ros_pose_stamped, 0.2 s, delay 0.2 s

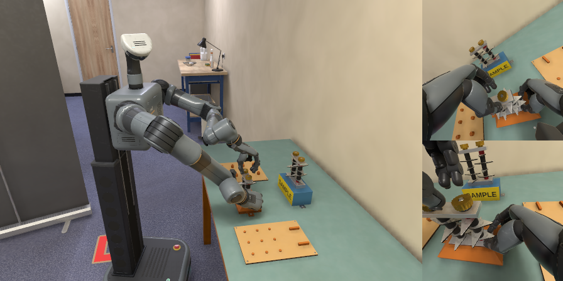R 555 -174 43, -15 65 -75, 99 7 -13, 6, tips 20 30 124, 25 60 124, 6 44 73, -13 40 65. L 543 -133 175, -1 -1 -100, -90 -43 1, 33, tips 17 -22 123, 26 -71 125, 6 -72 124, -13 -40 67. Base. Camera 478 -1142 754, -8 91 -40, 100 9 0
right_pose: {position: {x: 0.5546, y: -0.1737, z: 0.0428}, orientation: {x: -0.655, y: -0.667, z: -0.193, w: 0.299}}
right_gripper: {position: 0.0056}
right_thumb: {thumb_x: 0.0202, thumb_y: 0.0300, thumb_z: 0.1238}
right_index: {index_x: 0.0247, index_y: 0.0603, index_z: 0.1236}
right_middle: {middle_x: 0.0056, middle_y: 0.0439, middle_z: 0.0732}
right_ring: {ring_x: -0.0131, ring_y: 0.0401, ring_z: 0.0650}
left_pose: {position: {x: 0.5431, y: -0.1328, z: 0.1748}, orientation: {x: 0.847, y: -0.532, z: -0.002, w: 0.006}}
left_gripper: {position: 0.0333}
left_thumb: {thumb_x: 0.0173, thumb_y: -0.0218, thumb_z: 0.1234}
left_index: {index_x: 0.0257, index_y: -0.0712, index_z: 0.1247}
left_middle: {middle_x: 0.0056, middle_y: -0.0720, middle_z: 0.1241}
left_ring: {ring_x: -0.0131, ring_y: -0.0401, ring_z: 0.0667}
base: {forward: 0.0000, left: 0.0000, turn_left: 0.000}

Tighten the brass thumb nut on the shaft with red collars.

right_pose: {position: {x: 0.5538, y: -0.1742, z: 0.0349}, orientation: {x: -0.656, y: -0.667, z: -0.190, w: 0.299}}
right_gripper: {position: 0.0060}
right_thumb: {thumb_x: 0.0171, thumb_y: 0.0306, thumb_z: 0.1237}
right_index: {index_x: 0.0247, index_y: 0.0635, index_z: 0.1245}
right_middle: {middle_x: 0.0056, middle_y: 0.0439, middle_z: 0.0733}
right_ring: {ring_x: -0.0132, ring_y: 0.0401, ring_z: 0.0651}
left_pose: {position: {x: 0.5479, y: -0.1469, z: 0.1672}, orientation: {x: 0.881, y: -0.473, z: -0.002, w: 0.003}}
left_gripper: {position: 0.0336}
left_thumb: {thumb_x: 0.0170, thumb_y: -0.0218, thumb_z: 0.1242}
left_index: {index_x: 0.0258, index_y: -0.0712, index_z: 0.1247}
left_middle: {middle_x: 0.0056, middle_y: -0.0719, middle_z: 0.1241}
left_ring: {ring_x: -0.0133, ring_y: -0.0407, ring_z: 0.0663}
